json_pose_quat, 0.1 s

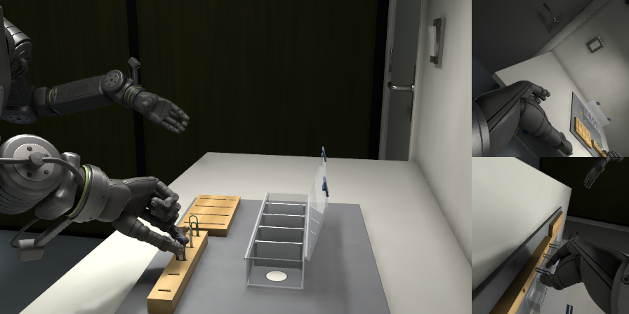R 525 -244 50, 82 -7 -57, 8 100 0, 6, tips 13 26 105, 13 53 106, 6 36 62, -9 34 55, -19 34 49. L 399 286 128, 34 -94 -8, -85 -34 41, 81, tips 13 10 103, 18 -89 104, 3 -89 105, -11 -90 102, -24 -88 86. Base. Camera 641 -791 302, -7 97 -25, 100 7 -1
{"right": {"position": [0.525, -0.244, 0.050], "rotation": [0.461, 0.036, 0.886, -0.018], "gripper": 0.006, "thumb": [0.013, 0.026, 0.105], "index": [0.013, 0.053, 0.106], "middle": [0.006, 0.036, 0.062], "ring": [-0.009, 0.034, 0.055], "little": [-0.019, 0.034, 0.049]}, "left": {"position": [0.399, 0.286, 0.128], "rotation": [0.497, 0.678, -0.288, 0.459], "gripper": 0.081, "thumb": [0.013, 0.010, 0.103], "index": [0.018, -0.089, 0.104], "middle": [0.003, -0.089, 0.105], "ring": [-0.011, -0.090, 0.102], "little": [-0.024, -0.088, 0.086]}, "base": [0.000, 0.000, 0.000]}

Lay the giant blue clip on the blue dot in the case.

{"right": {"position": [0.526, -0.244, 0.049], "gripper": 0.000, "thumb": [0.013, 0.032, 0.105], "index": [0.013, 0.048, 0.106], "little": [-0.018, 0.033, 0.050]}, "left": {"position": [0.400, 0.286, 0.128]}}
